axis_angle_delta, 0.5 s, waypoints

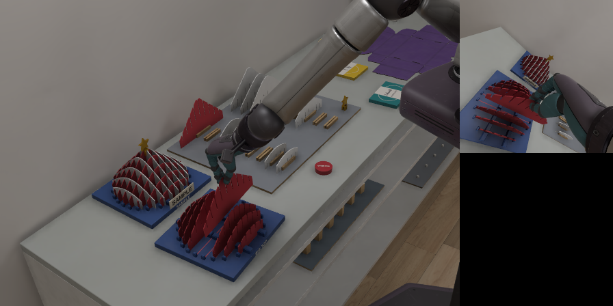R 293 561 188, 9 -2 -100, 92 39 8, 0, tips 15 38 125, 24 50 126, 6 52 126, -10 41 60, -22 40 55. Base. Camera -657 1034 997, 73 -38 -57, -51 -86 -7

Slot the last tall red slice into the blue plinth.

position: 0.0 0.0 -4.0; rotation: 0.95 0.30 0.08 0.2; thumb: 0.2 0.7 -0.2; index: -0.1 -0.3 -0.1; middle: 0.0 -0.3 -0.1; ring: 0.0 0.0 0.0; little: 0.0 0.0 0.0
base: 0.0 0.0 0.0
